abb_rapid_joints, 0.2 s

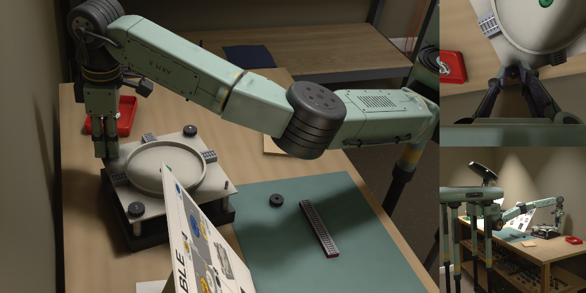R joints -23 103 82 60 82 104 153, 855 -85 105, -1 0 -100, 20 98 0, 24. Torso joints 578. Base. Camera 880 662 703, -24 -74 -63, -96 25 7
MoveAbsJ [-23.1,103.2,82.1,59.7,82.1,103.5,153.4], vmax, fine, tool0;
g_MoveTo 23.7;
Set_torso [578.3];
Set_base [0.0,0.0,0.0];

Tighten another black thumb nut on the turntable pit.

MoveAbsJ [-23.0,103.2,82.1,59.4,82.2,103.6,153.4], vmax, fine, tool0;
g_MoveTo 0.0;
Set_base [0.0,-0.2,0.0];
